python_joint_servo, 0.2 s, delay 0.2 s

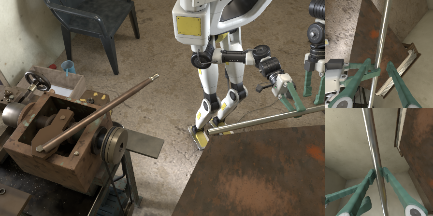R joints 23 -5 -47 103 61 -9 72, 603 -107 1072, 98 -21 0, -1 -1 -100, 23. L joints 131 -4 -110 88 -65 -1 -98, 596 -55 1128, 40 -8 -91, 89 -19 41, 52. Torso joints 531. Camera 1008 -881 2025, -55 26 -80, 44 90 -1
right.servo_j([0.404, -0.092, -0.821, 1.801, 1.057, -0.164, 1.254])
right.gripper.move(0.023)
left.servo_j([2.290, -0.075, -1.925, 1.534, -1.133, -0.020, -1.719])
left.gripper.move(0.052)
torso.move(0.531)

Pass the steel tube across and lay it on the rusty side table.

right.servo_j([0.403, -0.093, -0.820, 1.800, 1.055, -0.161, 1.263])
right.gripper.move(0.001)
left.servo_j([2.221, -0.075, -1.911, 1.487, -1.143, -0.068, -1.766])
